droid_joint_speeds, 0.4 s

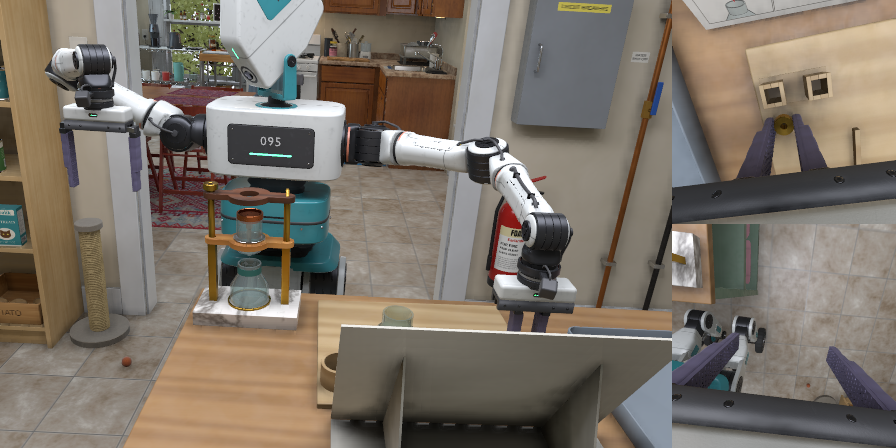R joints 11 115 19 126 -53 98 -140, 279 -341 232, 0 0 -100, 0 -100 0, 128. L joints 100 54 -115 52 105 -81 -2, 537 527 28, 0 0 -100, 5 -100 0, 27. Torso joints 278. Base. Camera 1418 216 608, -93 -4 -36, -6 100 5

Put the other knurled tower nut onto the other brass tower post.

[0.01, 0.00, 0.00, 0.00, 0.00, 0.01, 0.00, 0.00, 0.19, 0.04, -0.04, 0.15, -0.02, -0.12, 0.19, 0.88, -0.001, 0.000, 0.000, 0.000]
